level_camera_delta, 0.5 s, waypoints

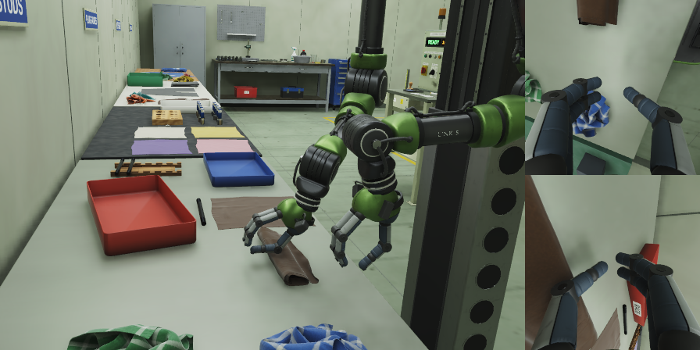R -5 453 967, -82 55 -17, -54 -83 -11, 11, tips 0 -15 146, 12 13 147, -12 14 147. L 187 394 789, -30 95 -6, 93 31 20, 31, tips 0 24 146, 12 -23 146, -12 -23 146. Base. Camera 1316, 1 29 96, 100 -4 0

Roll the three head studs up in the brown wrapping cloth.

R528489506499500502499t500501500i500500500m500500500 L500500500500500500501t500501500m500500500 B500500500
